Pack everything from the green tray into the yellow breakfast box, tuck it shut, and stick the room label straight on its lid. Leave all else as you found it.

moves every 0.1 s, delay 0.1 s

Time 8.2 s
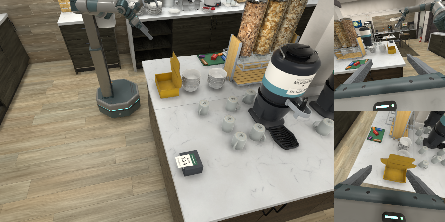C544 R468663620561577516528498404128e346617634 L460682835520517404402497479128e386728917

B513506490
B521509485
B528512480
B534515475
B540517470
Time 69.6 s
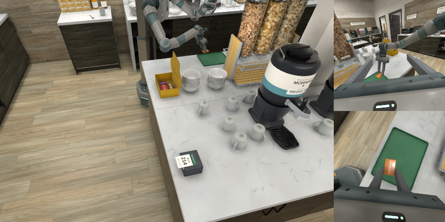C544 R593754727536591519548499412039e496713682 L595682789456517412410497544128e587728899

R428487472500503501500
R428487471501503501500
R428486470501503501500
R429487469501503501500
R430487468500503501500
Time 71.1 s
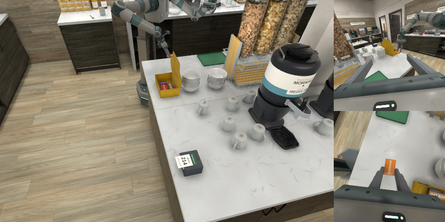C544 R503740677538591514534500406039e407635673 L595682789456517412410497544128e587728899

R455502438499504500500
R463506434500504500500
R471509431500504501500
R482512429500504501500
R491516429499504501500
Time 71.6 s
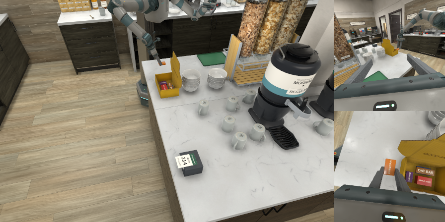C544 R485743643539591512527501404039e401634677 L594682789456517412410497544128e587728899

R500518433499503500500
R505518440499503500500
R507515455
R507510471499502501500
R504505487
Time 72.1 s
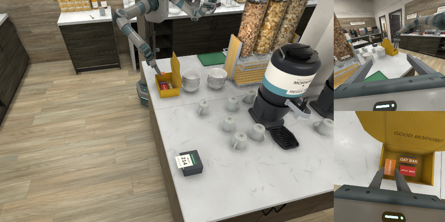C544 R486750618540591510523501403039e409651669 L595682788456518412410497544128e587728899

hold
hold
hold
hold
hold
hold
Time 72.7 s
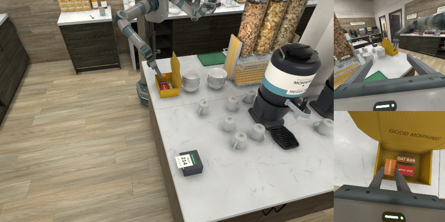C544 R486751617539591509522500402039e410652669 L595682789456517412410497544128e587728899

R501498502
hold
R501498503
R500498502
hold
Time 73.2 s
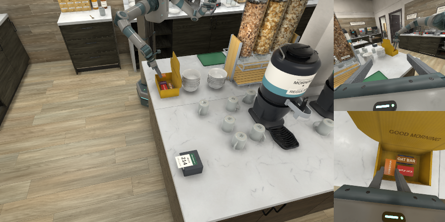C544 R487751617539591509522500403039e410652669 L595682789456517412410497544128e587728899

hold
R502509502
R505521503
R507531504
R507533504
R506528503
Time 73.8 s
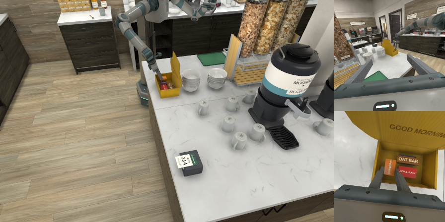C544 R489759617539591509522501402039e412656668 L595682789456517412410497544128e587728899

R504521503
R501515502
R500511502
R499506501
R499501501499500500509
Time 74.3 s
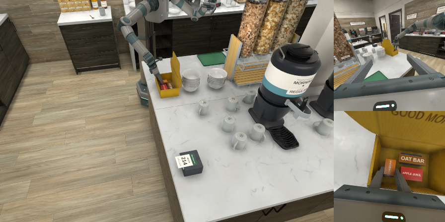C544 R490768618539591509522500403039e415663666 L595682789456517412410497544128e587728899

hold
R499496501
R497484501
R494470500
R491455499500499500500
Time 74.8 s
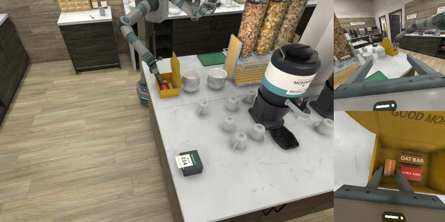C544 R490766618539592509522500403048e414662667 L595682789456517412410497544128e587728899

R491447499500497500485
R495445499499490502500
R500448499498485503487
R503461499497485503500
R502474499498489503500
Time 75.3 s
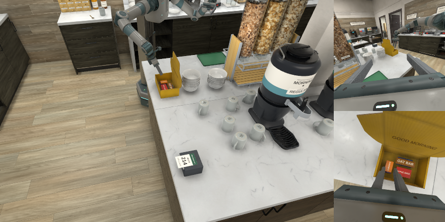C544 R488742616535593512537498407030e410652669 L595682789456517412410497544128e587728899

R501487501
hold
R499498502
hold
hold
B499499501
